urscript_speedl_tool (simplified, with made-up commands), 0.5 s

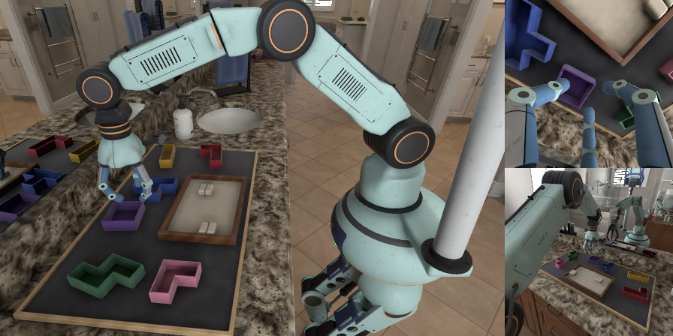R -272 404 535, 1 100 1, 5 1 -100, 49, tips 0 -39 147, 25 15 147, -25 15 147. Base. Camera 1421, 1 53 85, 100 -2 0

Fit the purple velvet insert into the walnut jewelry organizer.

speedl(in_tool([-0.066, 0.047, 0.077, 0.00, 0.00, -0.02]), a=5)
rq_move(212)
set_thumb([0.000, 0.015, 0.000])
set_index([-0.012, -0.007, -0.002])
set_middle([0.012, -0.007, -0.002])
set_base([0.000, 0.000, 0.000])
